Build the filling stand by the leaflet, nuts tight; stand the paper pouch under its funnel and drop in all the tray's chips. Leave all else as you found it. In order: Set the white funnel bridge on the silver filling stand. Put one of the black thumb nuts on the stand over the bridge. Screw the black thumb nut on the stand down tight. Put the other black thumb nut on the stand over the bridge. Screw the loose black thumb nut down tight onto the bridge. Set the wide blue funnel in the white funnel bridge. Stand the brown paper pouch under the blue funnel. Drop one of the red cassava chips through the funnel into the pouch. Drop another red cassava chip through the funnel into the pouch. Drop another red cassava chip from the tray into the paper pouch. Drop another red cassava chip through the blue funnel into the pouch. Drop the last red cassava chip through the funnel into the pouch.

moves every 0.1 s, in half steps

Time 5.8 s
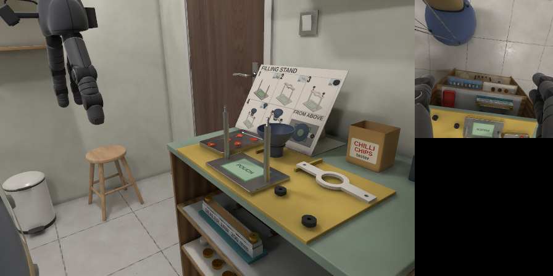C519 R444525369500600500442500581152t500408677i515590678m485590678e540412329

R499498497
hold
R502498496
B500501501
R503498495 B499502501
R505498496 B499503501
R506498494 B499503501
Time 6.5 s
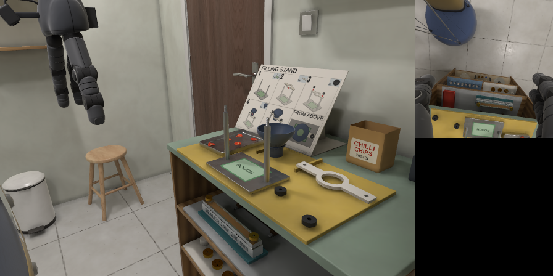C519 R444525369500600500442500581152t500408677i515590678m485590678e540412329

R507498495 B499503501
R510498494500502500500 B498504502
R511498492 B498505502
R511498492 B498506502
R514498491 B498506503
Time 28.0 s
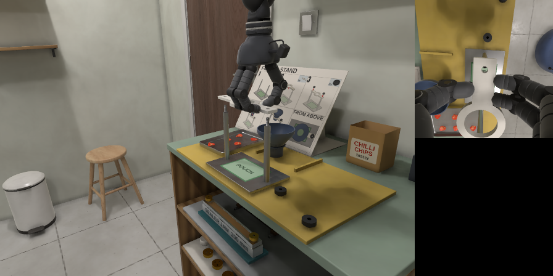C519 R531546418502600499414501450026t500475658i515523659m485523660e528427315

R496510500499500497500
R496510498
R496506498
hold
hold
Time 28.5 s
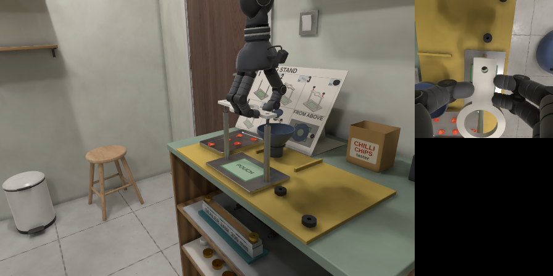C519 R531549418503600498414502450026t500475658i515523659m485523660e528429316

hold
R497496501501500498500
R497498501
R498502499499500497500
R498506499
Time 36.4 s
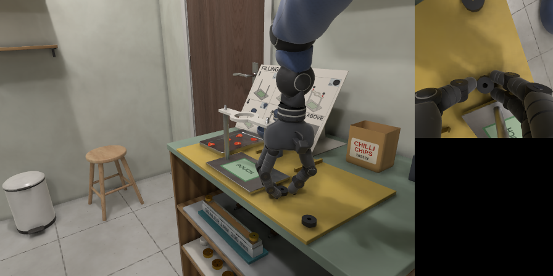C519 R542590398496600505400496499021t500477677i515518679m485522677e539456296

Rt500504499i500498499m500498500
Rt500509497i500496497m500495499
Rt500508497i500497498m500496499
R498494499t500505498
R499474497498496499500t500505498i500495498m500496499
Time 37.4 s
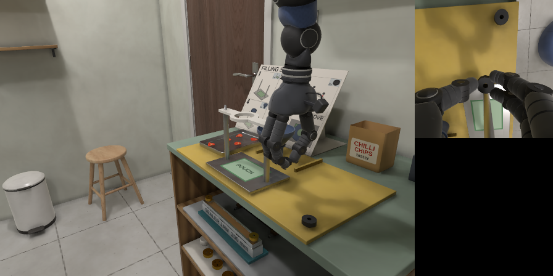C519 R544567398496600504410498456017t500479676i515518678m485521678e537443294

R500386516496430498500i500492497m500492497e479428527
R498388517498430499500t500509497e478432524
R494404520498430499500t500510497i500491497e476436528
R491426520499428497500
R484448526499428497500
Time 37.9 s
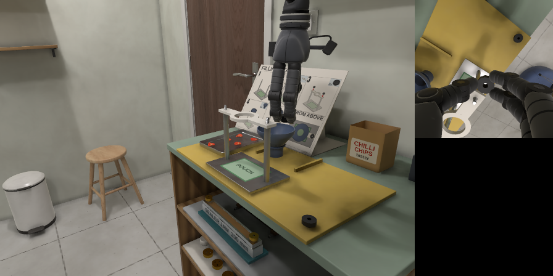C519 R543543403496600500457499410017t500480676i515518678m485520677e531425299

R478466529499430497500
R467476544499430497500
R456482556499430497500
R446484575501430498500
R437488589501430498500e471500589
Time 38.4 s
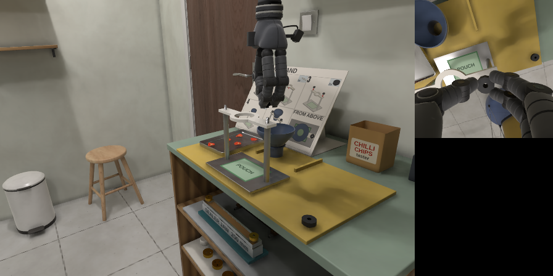C519 R533538419498600498522499403017t500480676i515518678m485520677e524417314

R437492589501432498500e470506586
R441496584501432498500
R447496578503432499500
R446496575503434499500
R448498572503440499500e468514572
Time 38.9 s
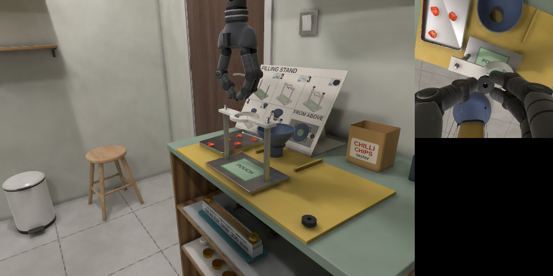C519 R518538441500600498576499435017t500480676i515518678m485520677e513415336

R452502569502444501500e473526567
R464512551502450501500
R476518532503458499500
R485510515503474499500
hold
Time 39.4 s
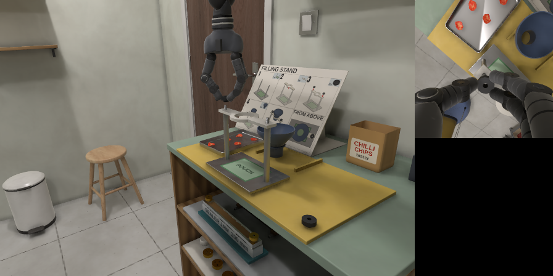C519 R512541451500600499594500467017t500480676i515518678m485520677e508417347

Rt500509497i500493498m500493498
Rt500507497i500495498m500495498
hold
Ri500494498
R497498501t500507498
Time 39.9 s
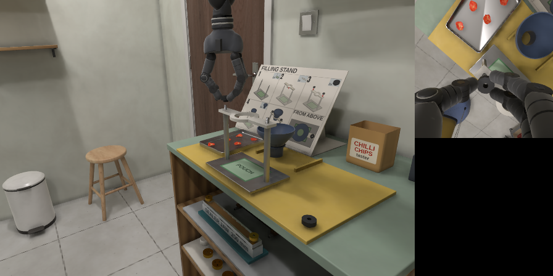C519 R511541452500600499594500466017t500479676i515518678m485521677e508417347

hold
hold
hold
R496502503
R495506504
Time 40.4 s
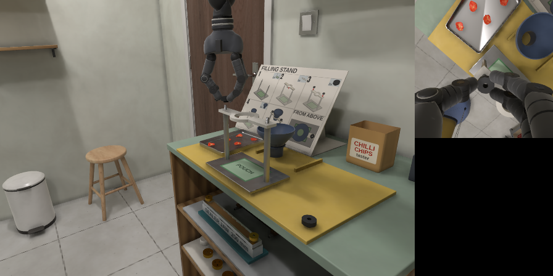C519 R511542452500600499594500466018t500479676i515518678m485521677e508418348

R495508504
R497504501
R496502498
R496498498
hold
hold
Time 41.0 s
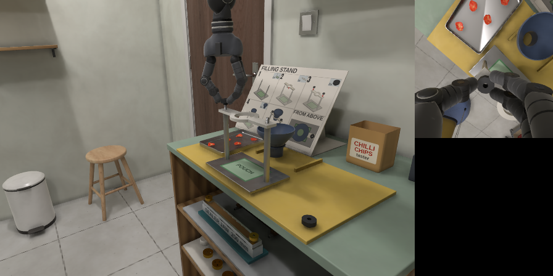C519 R511543452500600499594500466018t500479676i515518678m485521677e508419348

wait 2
R497498501
R496502500
R496506500
R498506499
R498506499
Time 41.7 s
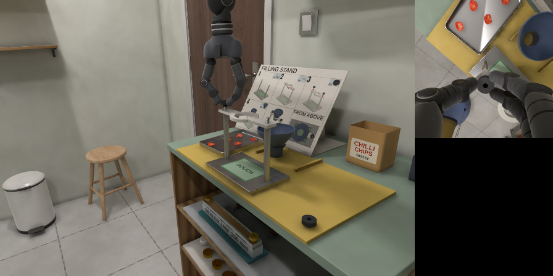C519 R511545452500600499594500466017t500479676i515518678m485521677e508420349

R496506498
R496506500
R497502501
hold
Rt500508497m500493498
Rt500509497i500493498m500492498
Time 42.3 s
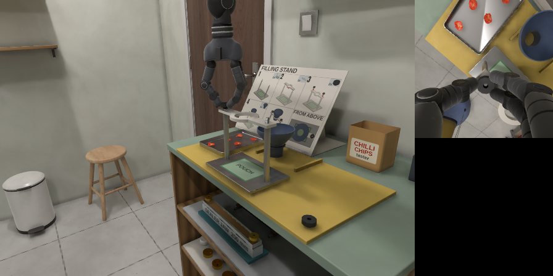C519 R511546452500600499594500466017t500480676i515518678m485521677e508421349

R497498501501506498500t500510496i500492497m500491497
R497498501500542500500t500509497
R498498499500582500500i500493498m500492498
R498498499500600500500t500508497
R498496499500602500500
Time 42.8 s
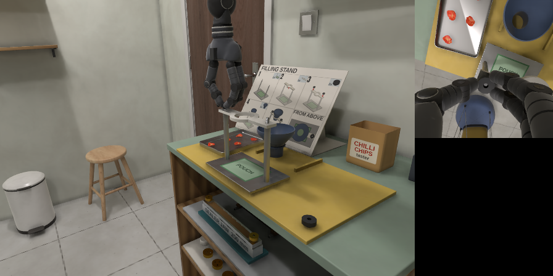C519 R511546452500600500566500425017t500480676i515518678m485521678e511426348

R496498498500602500500
R496498498500602500500e512534499
R496498498500602500500
R496498498500600500500
R496498498500598500500
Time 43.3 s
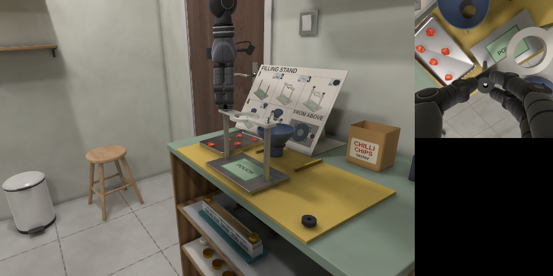C519 R512546452500600500477500403017t500480676i515518678m485520678e515434346

R496498495499598502500
R495498497499598502500e507532504
R495498497500598500500
R495498497500598500500
R495498497500596500500e505528503
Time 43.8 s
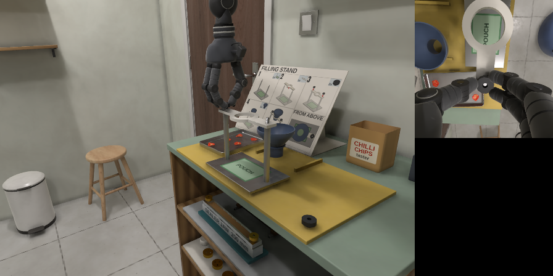C519 R512546451500600500408500460017t500479676i515517678m485520678e519442345

R495498497500596500500
R495498497500596500500
R495498497501596503500e504524502
R495498497501596503500
R493498496500594500500e500510504
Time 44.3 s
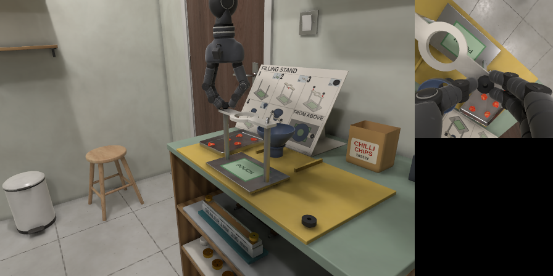C519 R512546451500600501412499548017t500479676i515517678m485520678e520447344

R492498498500592500500e497500505
R492498498500592500500e498502504
R494498499500594500500e498506504
R494498499499594502500e497504505
R494498499499594502500e497506505
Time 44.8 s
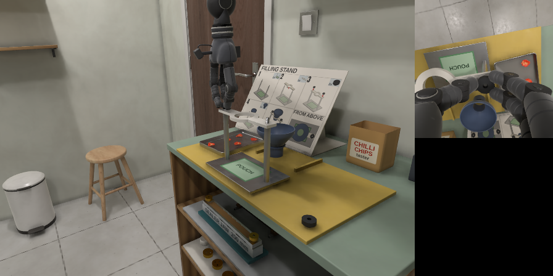C519 R512546451500600500481500598017t500479676i515517678m485520678e520447344

R494498499500594500500e498504504
R494498499500594500500e498504504
R494498499500572500500
R494498499500534500500
hold
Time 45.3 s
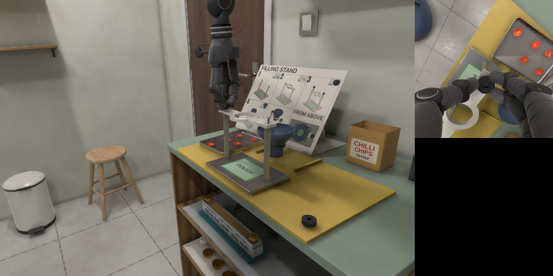C519 R511546451500600500547500588017t500480676i515518678m485521678e520447344

hold
R496498498500496500500t500505498i500495498m500493497e496492503
R496498498500492500500t500502499i500498499m500498499e494482503
R497496496500484500500t500499500i500501500m500501500e493480505
R499496497500472500500t500498500i500502500m500502500
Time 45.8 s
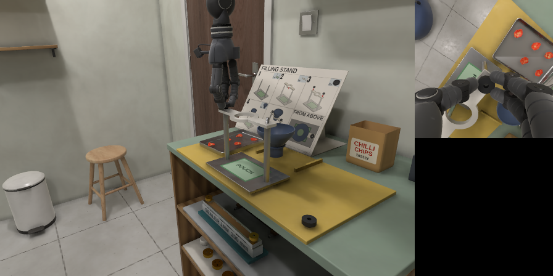C519 R511546451500600500543500591019t500479676i515519678m485522678e519443344

R499496497500444500500t500496500i500503500m500503500
R498494499500416500500t500495500i500503500m500504500
R498494499500404500500t500495500i500506499m500505500
R500496500499402497500m500503500
R500496500501402498500t500498501i500503500m500501500
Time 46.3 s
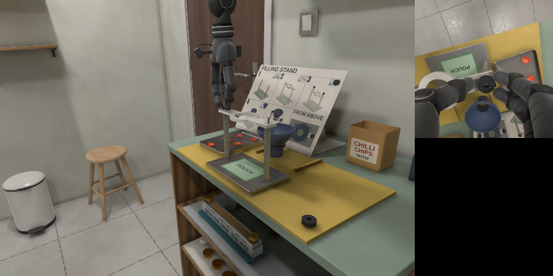C519 R512546451500600500471500596031t500473676i515526678m485528678e518439344

R500496500500402500500m500499500e491478504
R500496500500402500500
R497498501501402498500
R497498501501404498500
R497496501499402497500e484474514
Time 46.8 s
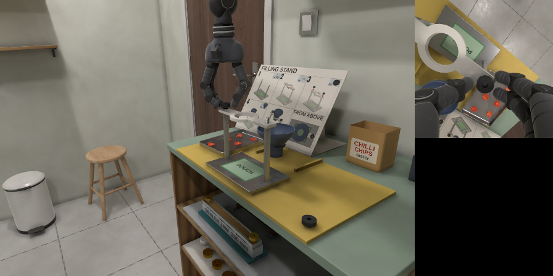C519 R512546451500600500406500535032t500472677i515527678m485527678e516433345

R496496503500400500500
R496494503500398500500
R497498501501398498500e482476513
R497496501501400498500
R496496500501398498500e478472515
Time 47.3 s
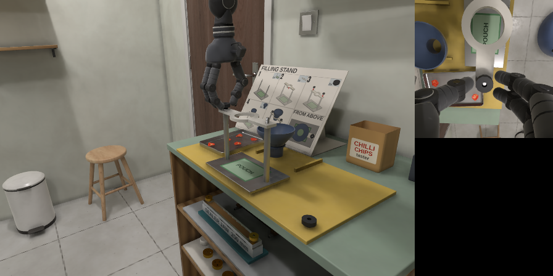C519 R512546451500600500417500444032t500472677i515527678m485527678e511424347

R495496502500398500500
R496496500500398500500e475470516
R496496500501396498500
R496496500501394498500
R496496500500394500500
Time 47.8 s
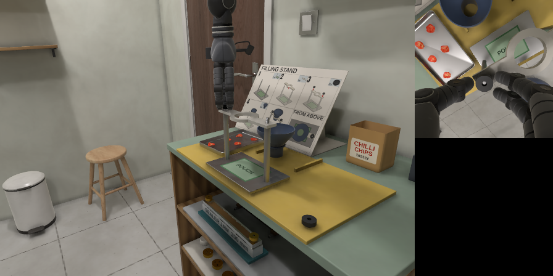C519 R512546452500600500501500400032t500472677i515527678m485527678e504414350

R494496499500404500500e470472518
R496496500500442500500
R496496498500480500500
hold
hold
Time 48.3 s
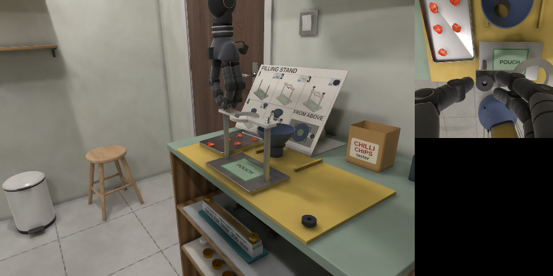C519 R511546452500600499546500411032t500472677i515527678m485527678e500409352

R496500500t500506500i500495500m500495500
R495500502501504498500m500490500e510522503
R496500503501506498500t500506500i500495500m500495500
R497498501500510500500t500505500i500495500m500495500
R498498499500522500500t500501500i500495500m500500501
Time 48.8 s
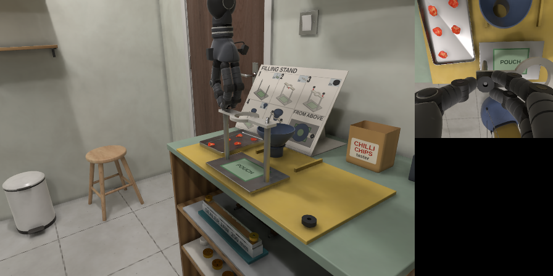C519 R511546452500600500542500409020t500478677i515521678m485520678e501411351

R498498499500540500500t500503498i500499499m500498499
R498498499500568500500t500507497i500497498m500495498
R498498499500592500500t500509497i500496498m500494498
R500496500500602500500t500510497i500495498m500494498e525542495
R498496499500604500500t500510496i500494498m500494498
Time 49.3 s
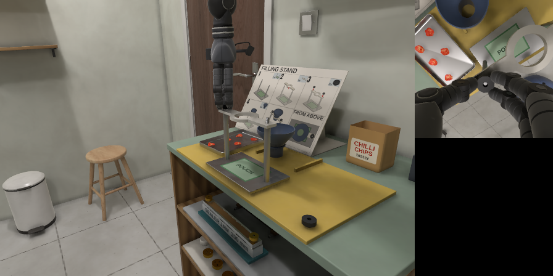C519 R512546452500600500476500403018t500479677i515520678m485519678e507418349

R499498497500604500500
R497496496500600500500e520540497
R497496496500600500500
R497496496500600500500e514536499
R497496496499600502500
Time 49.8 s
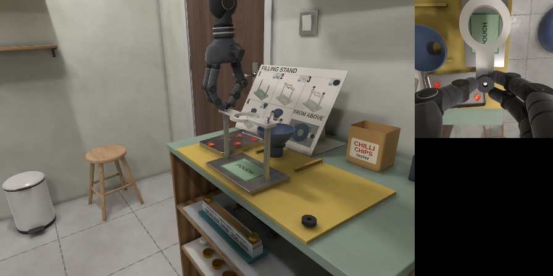C519 R512547452500600500407500464017t500479676i515519677m485518678e513428346

R497496496499600502500
R496498495500600500500e513534498
R495496497500598500500
R493496496500598500500
R493496496500600500500e507532504
